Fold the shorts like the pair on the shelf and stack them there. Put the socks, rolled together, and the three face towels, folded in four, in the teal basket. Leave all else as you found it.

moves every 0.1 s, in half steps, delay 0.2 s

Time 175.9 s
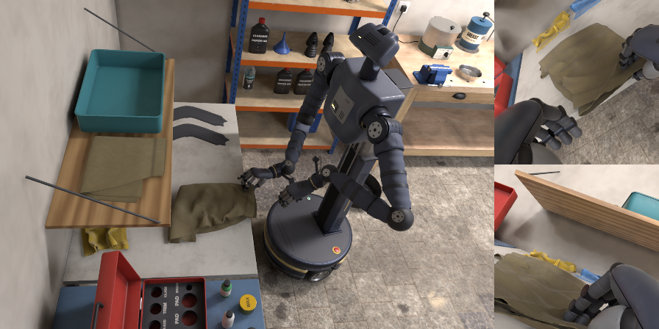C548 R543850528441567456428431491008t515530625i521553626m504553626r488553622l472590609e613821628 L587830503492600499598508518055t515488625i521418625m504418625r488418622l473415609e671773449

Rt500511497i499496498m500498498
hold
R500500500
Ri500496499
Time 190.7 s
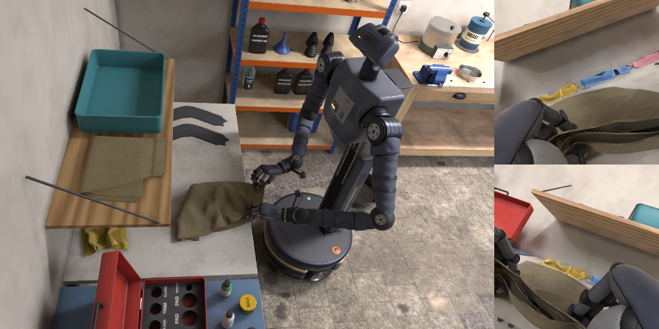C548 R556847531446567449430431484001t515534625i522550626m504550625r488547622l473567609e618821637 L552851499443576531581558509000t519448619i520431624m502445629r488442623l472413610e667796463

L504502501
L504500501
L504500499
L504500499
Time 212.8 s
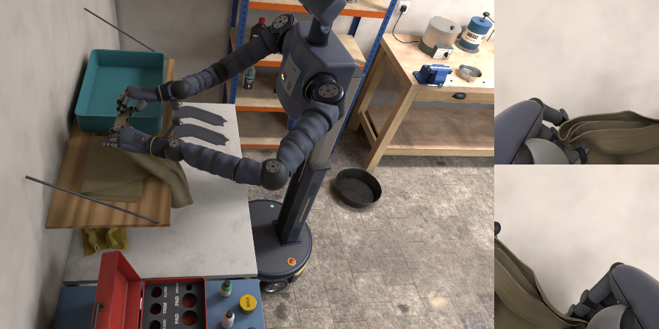C548 R418739512437572472426433491000t516535625i521550626m504548626r488547622l472550609e499747598 L422740479435567536574567508000t523445618i521429625m504457623r488445622l473413610e546716436

hold
hold
hold
hold
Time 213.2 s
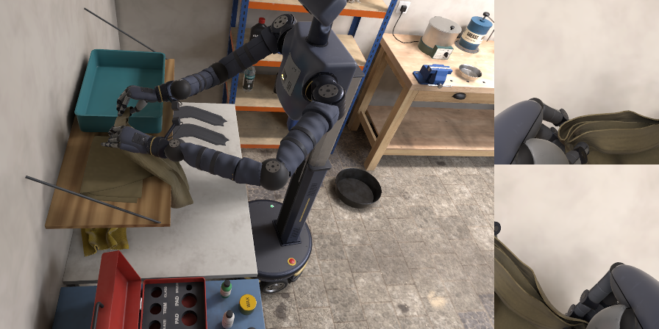C548 R418739512437572472426433491000t516535625i521550626m504548626r488547622l473549609e499747598 L422740479435567536574567508000t523445618i521429625m504457623r488445622l473413610e546716436

R506496501 L506496501
R517494503500500498500 L516492501
R532488506 L531484503500502500500
R546482508500498498500e503508516 L545478504
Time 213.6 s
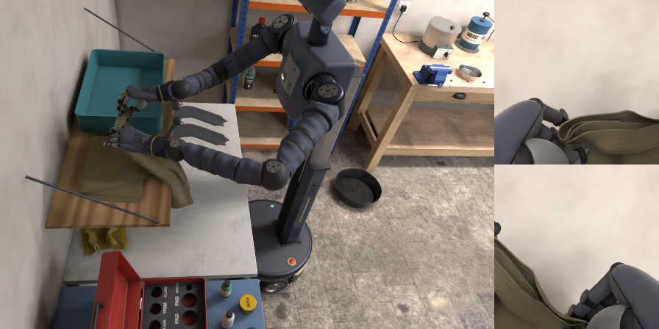C548 R420739512438573471426433491000t516535625i521550626m504548626r488547622l473549609e499748598 L424739479435567536574567509000t523445618i521429625m504457623r488445622l473413610e547716435

R552478507500498498500e503506516 L552476505500502498500
R552480509500498498500t501522492i499487495m501494497 L552478505500504498500
R550482507499498496500t501520493 L548478506500506498500
R548484508t501522492 L547480504502506498500
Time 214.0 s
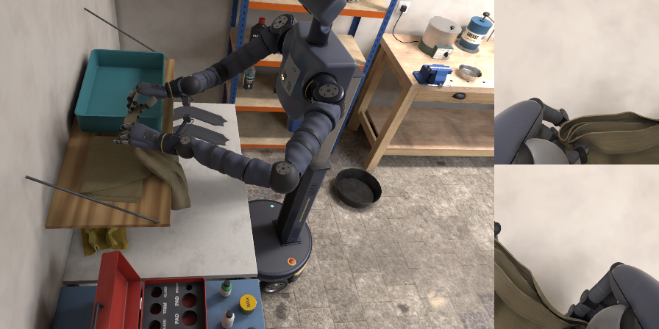C548 R430735513439573470425434491000t516535625i521550626m504548626r488547622l473549609e500749601 L434735480437568537575566506000t523445618i521429625m504457623r488445622l473413610e554711429

R550484507499500496500t500520493 L547480504501506496500
R552486507i498488495 L547482504499508496500e531464482
R552486507499500496500 L547482504499508496500e535462481
R552490507e504506499 L548482506499508496500e534464484
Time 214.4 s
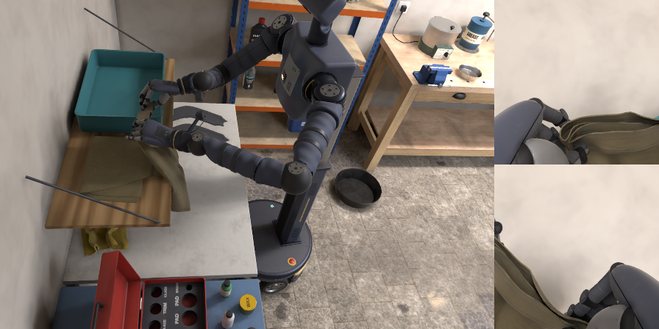C548 R441731515441575469424436491000t517535625i521550626m504548626r488547622l473549609e502752601 L444731481440569540576565503000t523445618i521429625m504457623r488445622l473413610e561705425

R550492507501500496500 L548484506499508496500e536466485
R550494507501500496500 L545484504499510496500
R552496505499500496500 L545486504499510496500
R552498505499500496500 L545486502499510496500
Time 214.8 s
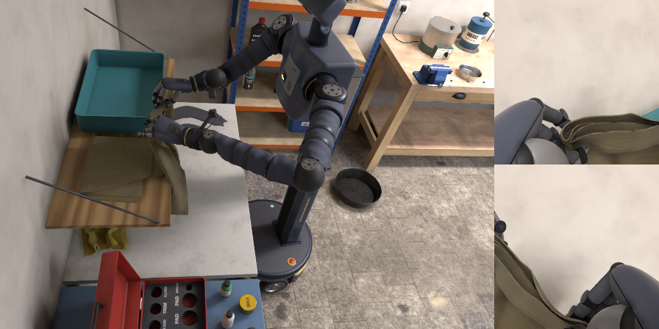C548 R452730516443576469422438491000t516535625i520550625m504548626r488547622l473549609e504754601 L454728483445571543578562497000t523445618i521429625m504458623r488445622l473413610e568698422

R552500505501500496500t501522492i500487495 L545488504499512494500
R552498507501502496500t501520493i500488495 L543488504499514494500
R552498507501502494500e512506486 L543488504499516494500
R554500505501502494500e510506486 L544488506497516492500
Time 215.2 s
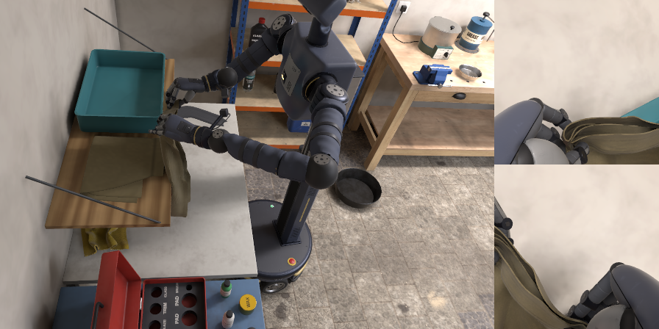C548 R463729517445578469420440491000t516535625i521550625m504548626r488547622l473549609e507756598 L463726484451574546580560490000t523445618i521429625m504458623r488445622l473413610e574690421

R554500505501504494500 L542488507497518492500
R554500505501504494500 L541488505497520492500
R552498505501504494500 L541488505496520491500
R554500505501504494500e510502478 L541488505496522491500e514454510
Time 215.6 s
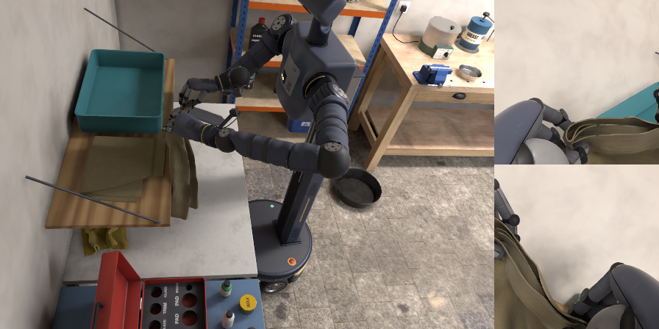C548 R475729518448580471418444493000t516535625i521551626m504548626r488547622l473549609e510758594 L473724485461577550580555478000t523445618i521429625m504458623r488445622l473413610e579679422

R554500505501504494500e498492480 L540490505496524491500e515478503
R554498505501504494500e492486479 L540492505496524489500e514492501
R554498505501504494500t501522492i499486494e513502469 L540494505494524489500e510494500
R551500503501504494500t500520493i499487495e555528456 L537496503494524489500e506494501
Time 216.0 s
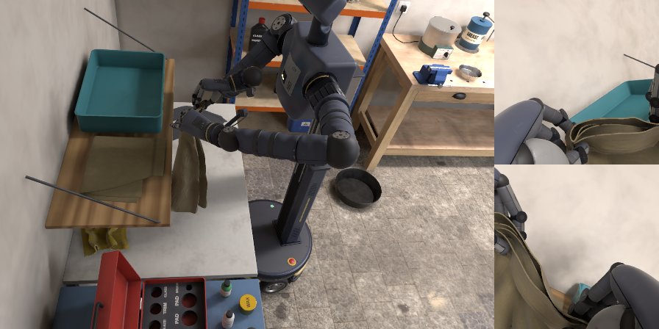C548 R486729519450582472415447495000t516535625i521551626m504548626r488547622l473549609e510757590 L482723487475581553579549463000t524445618i521429625m505458622r488445622l473413610e582673423

R539500503501504496500t500520493e566532460 L529496503496518491500e502498502
R525498502502504498500e546520473 L519496503499512494500
R511500502e520508488
L500498500
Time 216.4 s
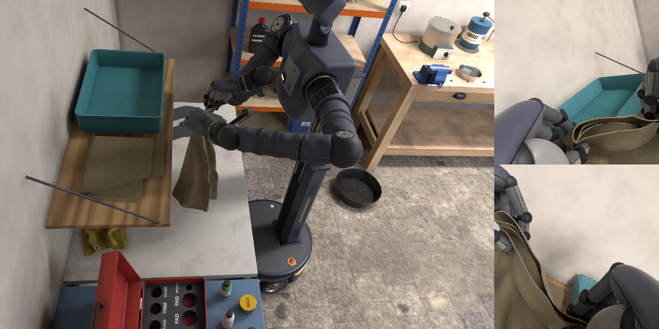C548 R495729519452584474413450498000t517535625i523550626m504548626r488547622l473549609e521762582 L488722488487584553576543451000t524445618i520429625m505459622r488445622l473413610e583672423

L498498500
hold
hold
hold
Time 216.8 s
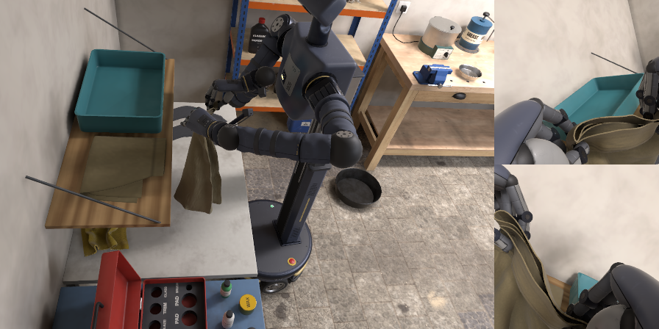C548 R495729520452584474413450498000t517535625i523550626m504548626r488547622l473549609e521762582 L488722488488584553576542450000t524445618i520429625m505459622r488445622l473413610e583672423

hold
hold
hold
hold
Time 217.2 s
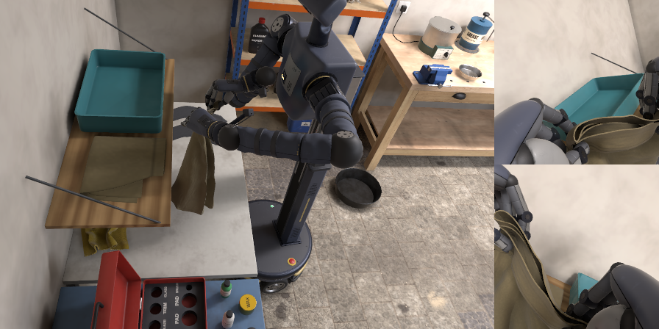C548 R495729520452584474413450498000t517535625i523550626m504548626r488547622l473549609e521762582 L488722488488584553576542451000t524445618i520429625m505459622r488445622l473413610e583672423

hold
hold
hold
hold
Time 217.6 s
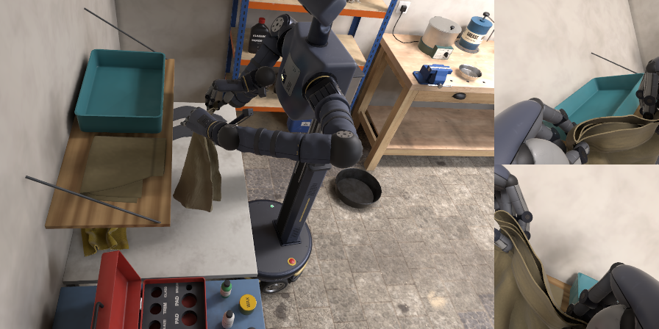C548 R495729520452584474413450498000t517535625i523550626m504548626r488547622l473549609e521762582 L488722488488584553576542451000t524445618i520429625m505459622r488445622l473413610e583672423

hold
hold
hold
hold
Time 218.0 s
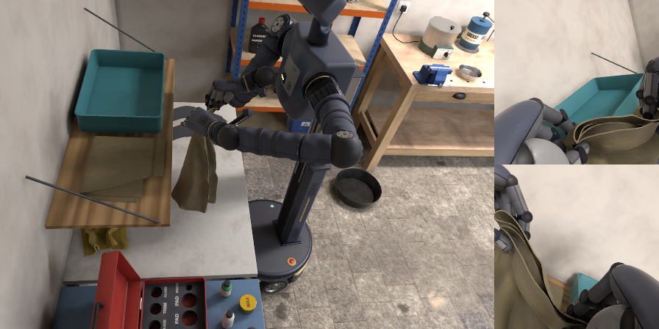C548 R495729520452584474413450498000t517535625i523550626m504548626r488547622l473549609e521762582 L488722488488584553576542451000t524445618i520429625m505459622r488445622l473413610e583672423

hold
hold
hold
hold
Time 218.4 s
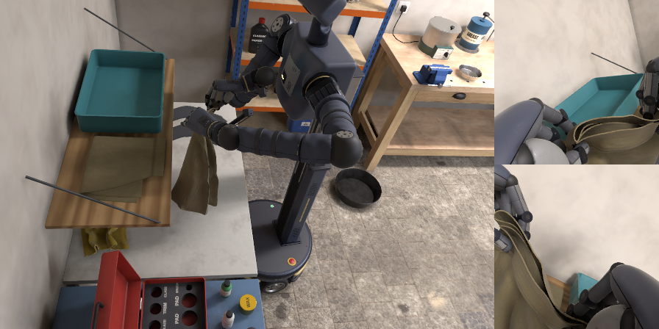C548 R495729520452584474413450498000t517535625i523550626m504548626r488547622l473549609e521762582 L488722488488584553576542451000t524445618i520429625m505459622r488445622l473413610e583672423

hold
B497500500
B489500501
B476500502
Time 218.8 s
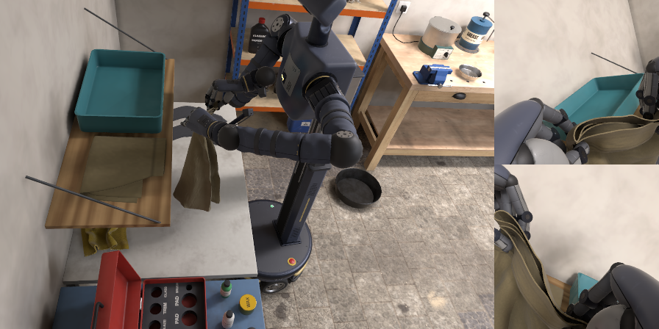C548 R495729520452584475413450498000t517535625i523550626m504548626r488547622l473549609e522762582 L488722488488584553576542451000t524445618i520429625m505459622r488445622l473413610e583672423

R509496504500500500500 B463500503
B452500504
R517494505t500522492i497487495 B443500505
Rt500520493i497488495 B438500505
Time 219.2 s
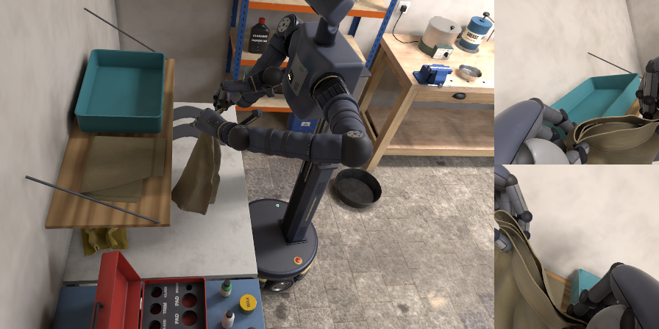C548 R508730522453584474413451497000t517535625i523550626m504548626r488547622l473549609e535762585 L502723490488584553576542451000t524445618i520429625m505459622r488445622l473413610e598672427

B437500505
B439500505
B443500505
B450500505
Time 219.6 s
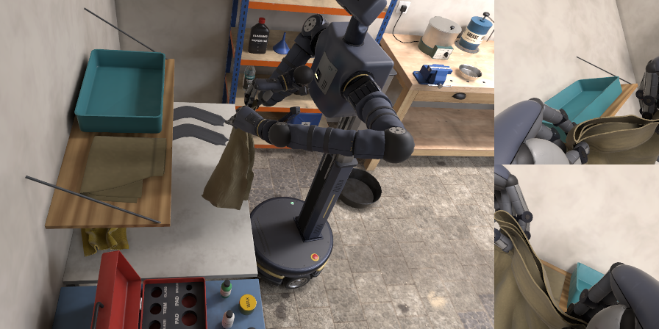C548 R536729528453584473413450496000t517535625i522550626m504548626r488547622l473549609e561762591 L530722496486584553577542452000t524445618i520429625m505459622r488445622l473413610e626672434

B461500504
B473500503
B487500501
R487504498
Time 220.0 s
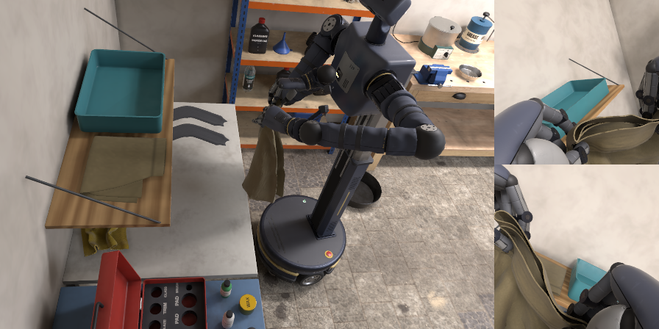C548 R555729532453584473414450495000t517535625i522550626m504548626r488547622l473549609e577762595 L549722500485584552577543453000t524445618i520429625m505459622r488445622l473413610e644672439

hold
hold
hold
hold
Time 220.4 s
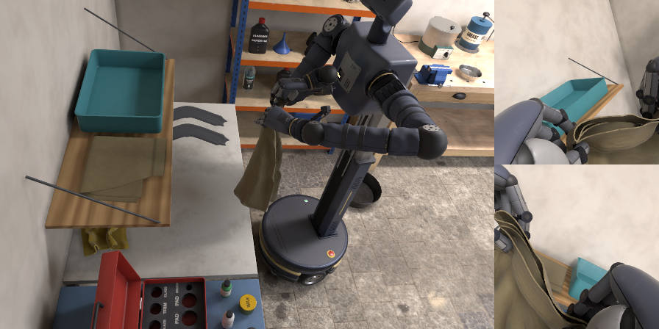C548 R553730532454584473413451495000t517535625i522550626m504548626r488547622l473549609e578762595 L547723500486584552578542453000t524445618i520429625m505459622r488445622l473413610e645672439

hold
hold
hold
hold
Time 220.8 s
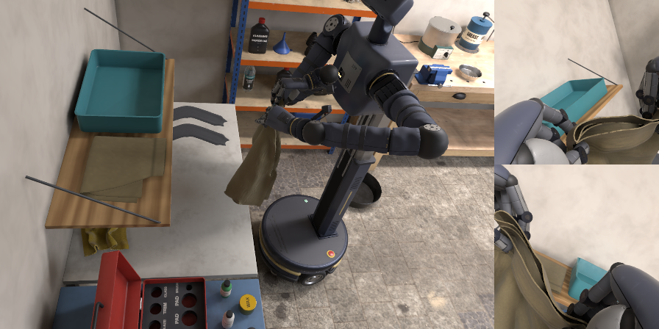C548 R554729532453584473413450495000t517535625i522550626m504548626r488547622l473549609e578762595 L549722500486584552577543453000t524445618i520429625m505459622r488445622l473413610e645672439

L500498500
hold
hold
hold
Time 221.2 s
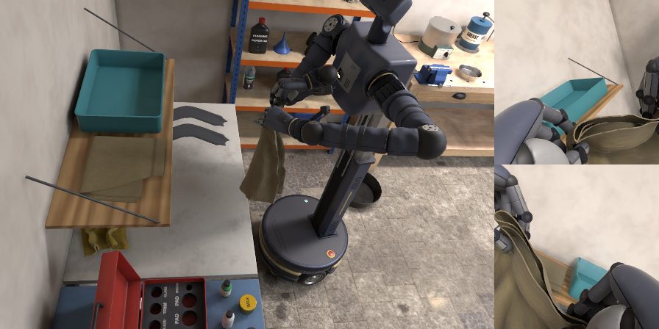C548 R554729532453584473413450495000t517535625i522550626m504548626r488547622l473549609e578762595 L548722500486584552578542453000t524445618i520429625m505459622r488445622l473413610e645672439

hold
hold
hold
hold
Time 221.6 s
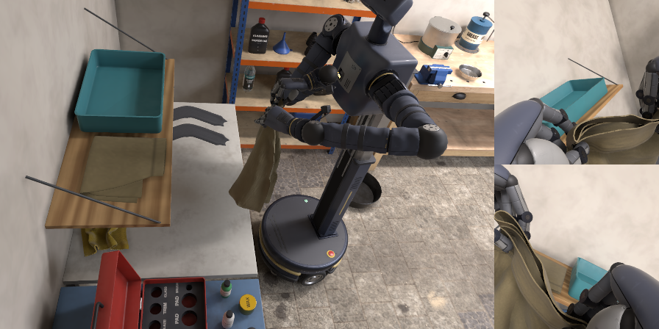C548 R554729532453584473413450495000t517535625i522550626m504548626r488547622l473549609e578762595 L548722500486584552577542453000t524445618i520429625m505459622r488445622l473413610e645672439

hold
hold
hold
hold
